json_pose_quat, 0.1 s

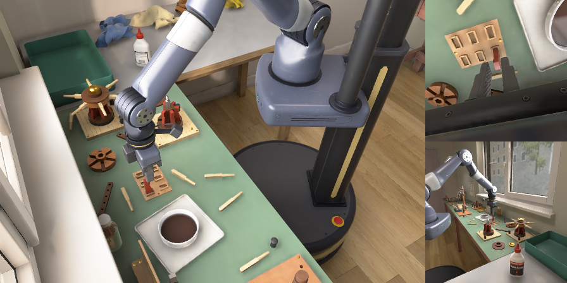R 474 360 87, 0 0 -100, -51 86 0, 18. Base. Camera 302 968 833, 1 -70 -72, -100 -2 1
{"arm": {"position": [0.474, 0.360, 0.087], "rotation": [0.000, 0.263, -0.965, -0.001], "gripper": 0.018}, "base": [0.000, 0.000, 0.000]}

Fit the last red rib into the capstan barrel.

{"arm": {"position": [0.474, 0.360, 0.069]}}
